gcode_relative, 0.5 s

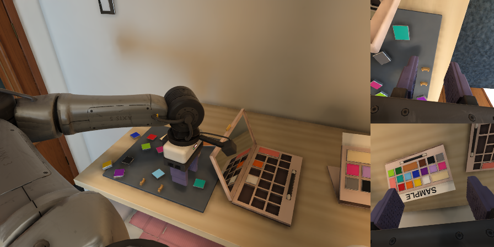R 515 -51 1088, 0 0 -100, 0 100 0, 94. L 372 357 894, -1 0 -100, -100 6 1, 41. Base. Camera 11 182 1290, 76 36 -54, 41 -91 -3

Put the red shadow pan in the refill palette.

T2 G91 G1 X75.1 Y92.1 Z0.0 A-0.2 B-0.3 C0.5 S40.9
